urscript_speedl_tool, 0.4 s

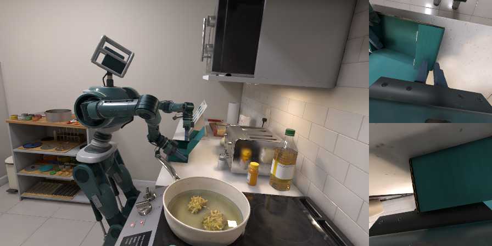R 26 442 980, 83 55 -7, 9 -1 100, 6. L 37 397 1179, 0 98 -22, 10 22 97, 16. Base. Camera 470, 1 24 97, 100 -6 0

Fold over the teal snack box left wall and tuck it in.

speedl(in_tool([0.000, 0.000, 0.000, 0.00, 0.00, 0.00]), a=5) # right
rq_move(247) # right
speedl(in_tool([-0.002, 0.013, 0.010, -0.12, -0.01, 0.00]), a=5) # left
rq_move(148) # left
set_base([0.000, 0.000, 0.000])
